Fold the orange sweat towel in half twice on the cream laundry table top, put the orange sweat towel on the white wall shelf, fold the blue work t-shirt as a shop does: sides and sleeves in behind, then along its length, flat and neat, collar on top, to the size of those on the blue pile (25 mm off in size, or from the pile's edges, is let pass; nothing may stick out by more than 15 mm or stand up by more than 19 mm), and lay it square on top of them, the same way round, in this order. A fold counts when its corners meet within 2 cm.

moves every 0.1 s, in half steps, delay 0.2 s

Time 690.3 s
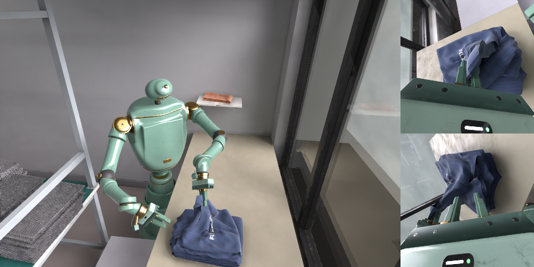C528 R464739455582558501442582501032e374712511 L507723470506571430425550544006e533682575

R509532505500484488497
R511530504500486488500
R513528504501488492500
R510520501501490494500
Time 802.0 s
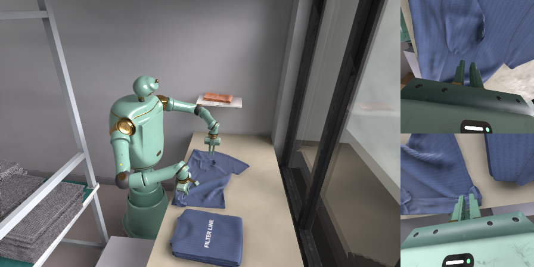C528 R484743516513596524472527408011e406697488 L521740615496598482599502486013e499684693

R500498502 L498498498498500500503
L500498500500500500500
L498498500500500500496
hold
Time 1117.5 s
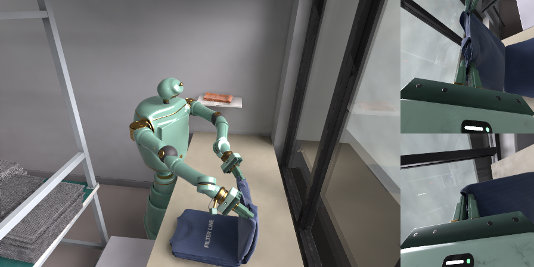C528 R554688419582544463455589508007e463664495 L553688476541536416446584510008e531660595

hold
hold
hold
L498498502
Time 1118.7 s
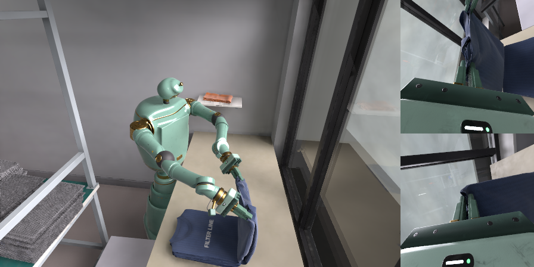C528 R552690419581544463455589508007e458672492 L551690477541536416446584509008e531661595

R477508507e461530479 L483510507
R477510505500498498500 L483510507
R477512505 L482512505
R477512505500498500500 L485512506
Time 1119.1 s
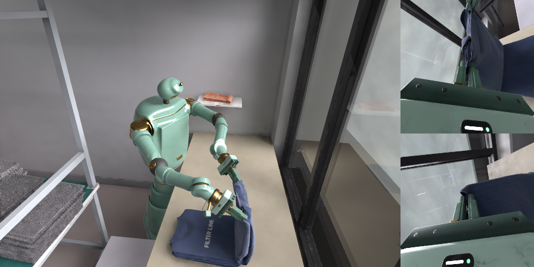C528 R548692420582544464455589508007e450678489 L548692478541536416446584509008e532663596

R479510507500498500500 L485512506
R479510505 L483512507500500498500
R477512505502498500500 L482512505
R477510505 L484512504
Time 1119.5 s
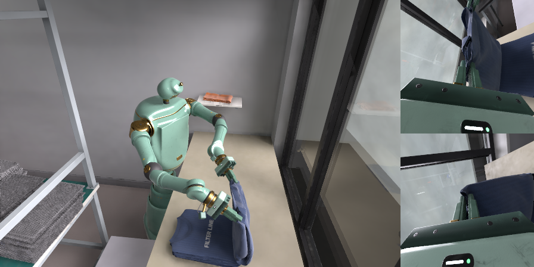C528 R543695421582544465455589508007e443683487 L544695479541535416447584509008e532664596

R479510505500498498500 L482512505
R479512507500496498500 L483512507
R479512507 L483512507500500498500
R479512505 L485512506
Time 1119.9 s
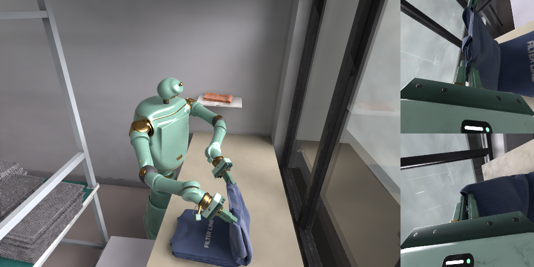C528 R538698422583544466456589508007e437687486 L541698480541535416447584509008e532666596

R479512505 L484512504
R479512505502498500500 L484512504
R479512505 L482514505
R479512505500498500500 L483514507
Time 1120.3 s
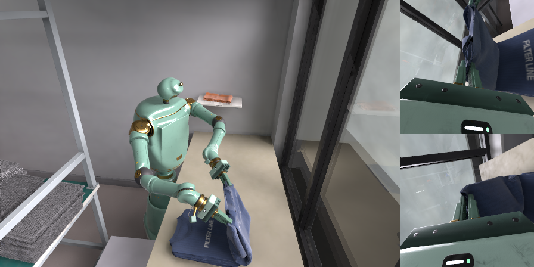C528 R534701423583545468456589508007e432690485 L538701480542535416448585509008e532669596

R479514507500498500500 L483512507
R479512505 L483512507
R479512505502498500500 L482514505500502500500
R479514505 L484514504
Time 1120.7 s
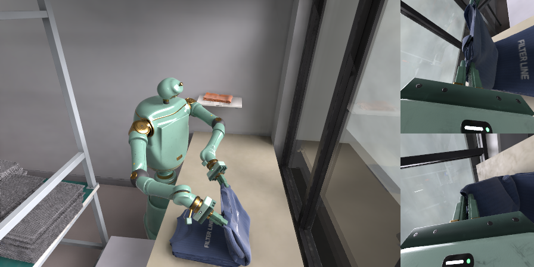C528 R529704424584545469455589508007e427692485 L534704482542535416448585509008e532671596

R481514507500498498500 L482514505
R481514507500498498500 L483514507
R479514505502498500500 L483514507
R479514505502498500500 L485514506
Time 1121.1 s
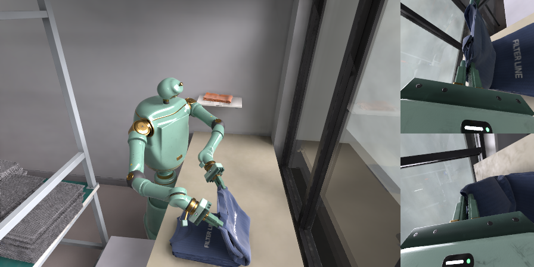C528 R525708425584545470456589508007e421694485 L531708482541535416448585510008e531673596

R480514505500498500500 L482514505498502498500
R480512505500498500500 L484514504
R483514507 L487514506500500500500
R484510504 L486512504
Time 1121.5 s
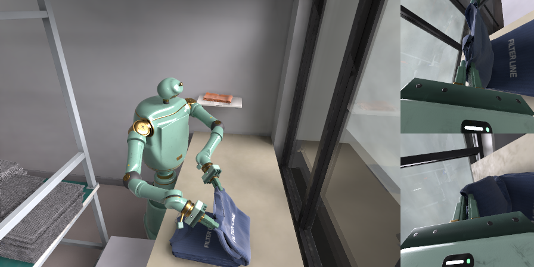C528 R520711426585545472455589508007e417695485 L527711483540534415448585509008e531676596

R488508504500498500500 L490508503
R490504503 L494504503
R494504503 L496502503
L498500502
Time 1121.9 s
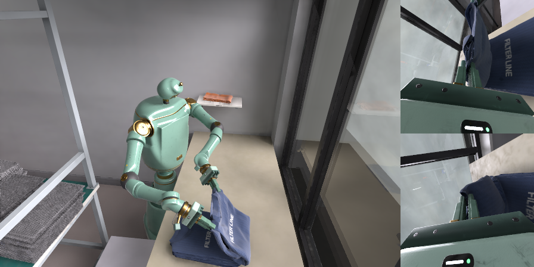C528 R518713427585545472455589508007e414696486 L525713484541534415448585509008e530677596

hold
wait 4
R498500502 L496500503
R494502503 L494504503
R488506504 L490508503
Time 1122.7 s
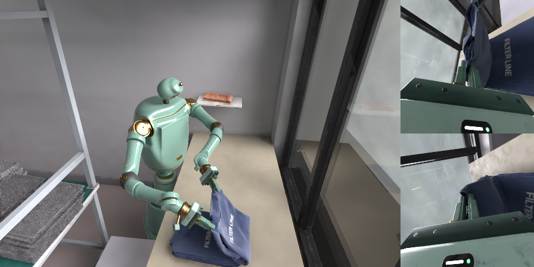C528 R518714427585545472455589508007e414696486 L525714484541534415448585509008e530678596

R484508504502498498500 L486508504
R481512507 L485510506500502498500
R479512507500498500500 L483514507
R479514507500498500500 L483516507
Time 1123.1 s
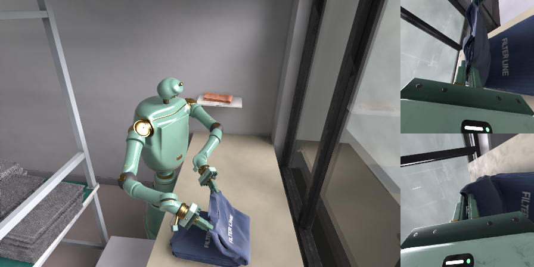C528 R514716428585545474455589508007e410697486 L522716485540534415448585510008e529679596

R481514507 L483514507
R481516507502498500500 L483514507
R479514507 L483514507498502498500
R479514505500498500500 L483516507
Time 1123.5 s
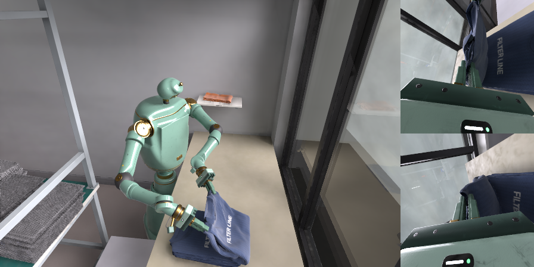C528 R510719429586545475455589508007e406698487 L519719486540534415448585510008e528682596

R480514505500498500500 L483516507
R481516507 L482514505
R481514507502498498500 L482514505
R481516507 L482516505
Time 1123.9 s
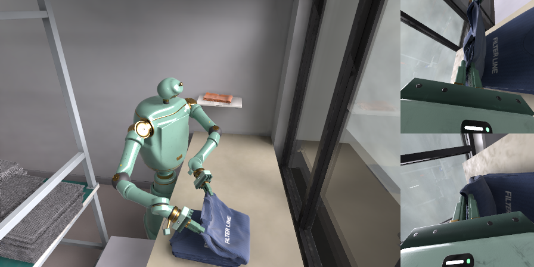C528 R506723430586545476455589508007e401699488 L515723487540533414449585509008e527685596

R480516505500498500500 L485516506
R480514505500498500500 L485516506500502498500
R480516505 L482516505
R480516505502498500500 L482516505498502498500
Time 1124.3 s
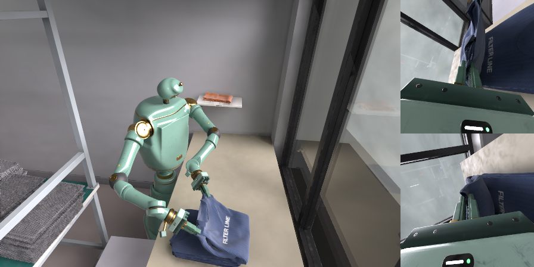C528 R501727431586545478455589508007e398700489 L512727488539533414450586509008e525688596

R480516505 L482516505
R480516505500498500500 L482516505
R480516505500496500500 L482516505500500498500
R480516505 L485516506
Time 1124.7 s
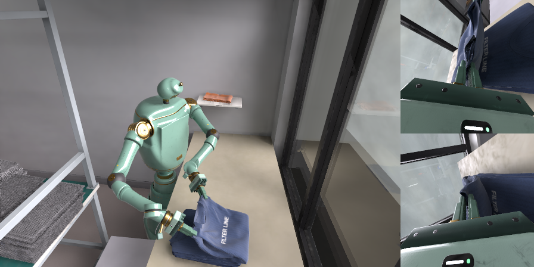C528 R497730432587545479455589508007e395701491 L508730488539532413450586509008e523691596

R480518505502498500500 L485518506498502498500
R483516507 L482518505
R483516507 L482518505500502498500
R482518505500498498500 L482518505500502498500
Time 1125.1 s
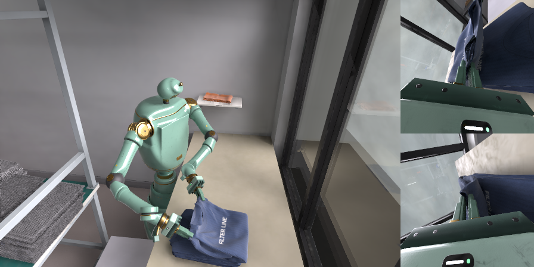C528 R493735433587546481455589508007e392702492 L504735489538530413451587509008e520694595

R482518505502496498500 L484516504
R482518505 L484518504498502498500
R482518503 L484520504
R482520505502498500500 L484518504
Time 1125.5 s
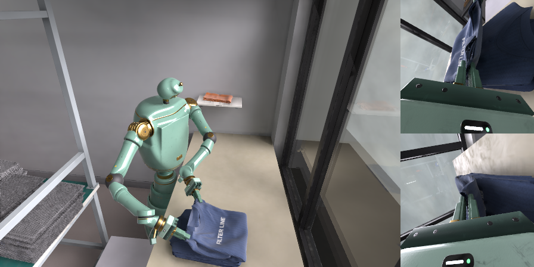C528 R489738434588545483456589508007e391704494 L501738490538529412452587508008e518696595

R484518504 L484518504500502498500
R484518504500498500500 L484520504
R484518502500498500500 L484520504
R484518504e497504505 L486518504
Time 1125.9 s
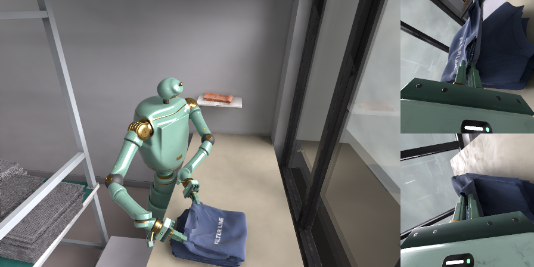C528 R486743435588545484456589508007e390706496 L498743491537528412453588509008e515699595

R488516504502498500500e496502503 L488514504500502498500e487518506
R492512503 L490512503e489520508
R494508503500498500500 L494510503e493516507
hold
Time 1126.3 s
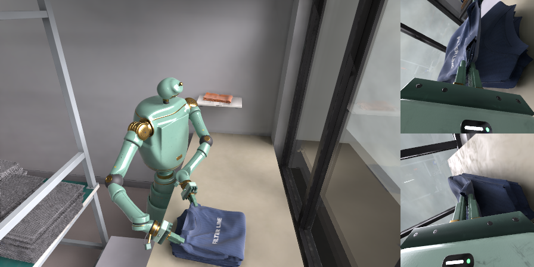C528 R483746435588545486455589508007e389707497 L496746491537528411454588509008e512703596

R498500500 L498498502498500500500
hold
hold
L500500500
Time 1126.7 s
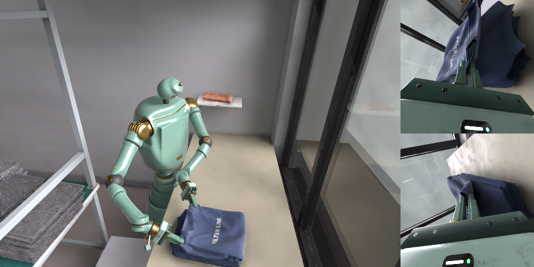C528 R483747435588545486455589508007e389708497 L495747491537528411454588508008e512704597

hold
hold
R496498503 L496498503
R494498503 L494498503
R492500501 L490500501
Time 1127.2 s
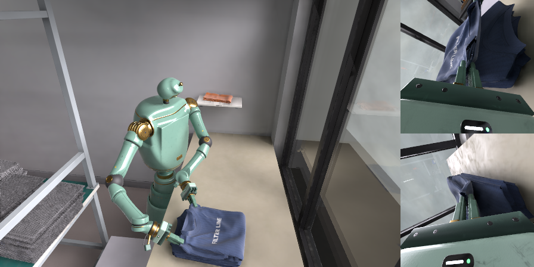C528 R483747435588545486455589508007e389708497 L495747491537527411454588508008e511704597

R490500501 L488500502
R488502504 L488502504
R486502504 L488502504
R486504504 L486504504
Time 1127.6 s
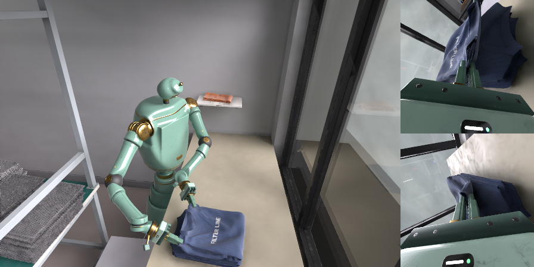C528 R481747435588545486455589508007e388707498 L494747492537527411454588508008e510704597

R488504502 L488504502
R490504501 L490506501
R490506503 L490506503
R492506503 L492506503
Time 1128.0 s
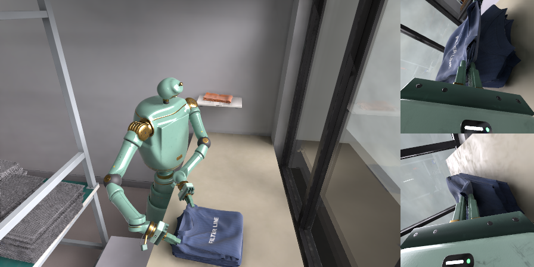C528 R479748436588545486455589508007e386708499 L491748492537527411454588508008e508705596

R494506501 L492506503
R496504501 L494506503
R496502501
L498500500
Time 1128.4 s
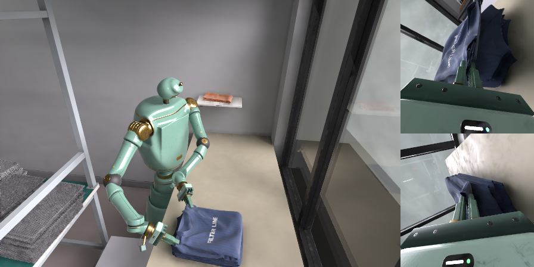C528 R477750436588545486455589508007e386709500 L489750492537528411454588508008e507706597

hold
hold
hold
R500498502
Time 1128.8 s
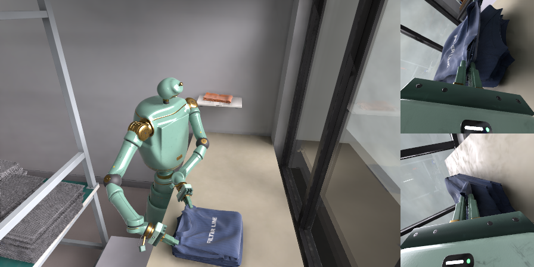C528 R477750436588545486455589508007e386709500 L489750492537528411454588508008e507706596

hold
R500496502 L502494502
R502488500 L502488500
R506480499 L504480499
R510472499500502500500 L508474499
R514466498 L512468498502498500500
R516460498498502500500 L514460496
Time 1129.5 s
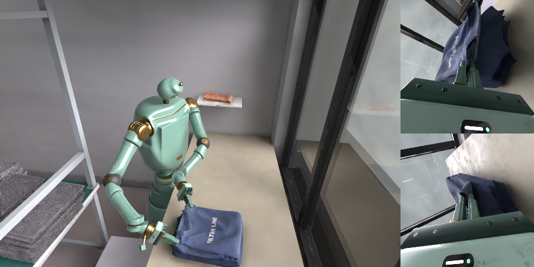C528 R478747436588545486455589508007e385707499 L490747492537527411454588508008e509705596

R516458498 L514458496
R516458498 L514458498500500502500
R518458495500502498500e498474484 L516460498
R520460495 L518460495500498500500
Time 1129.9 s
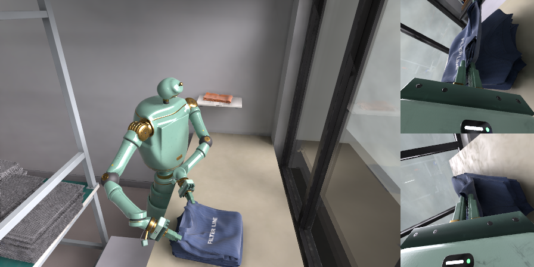C528 R482738435588546485455589508007e385702496 L493738491537529412453588509008e514701596

R520460497498502500500 L516460496
R520460497498502500500 L516460498
R520460497498502500500 L518460497500500502500
R521460495 L520460497500498502500
